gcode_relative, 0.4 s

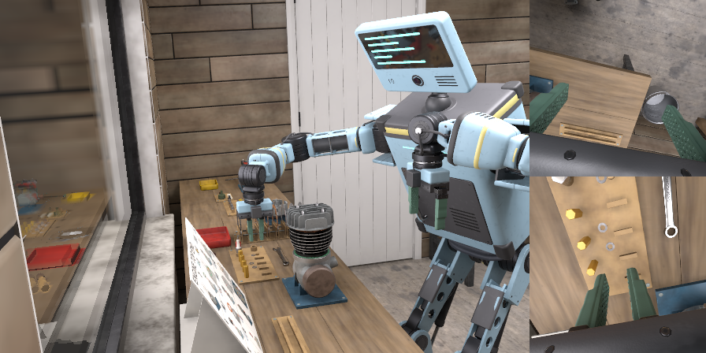R 537 -368 121, 0 -1 -100, -94 34 0, 23. L 389 205 302, 0 -1 -100, 34 94 -1, 110. Base. Camera 1253 959 672, -49 -84 -23, -86 51 -6

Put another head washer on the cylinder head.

T1 G91 G1 X1.8 Y-14.1 Z-53.1 A0.1 B0.3 C0.1 S22.8
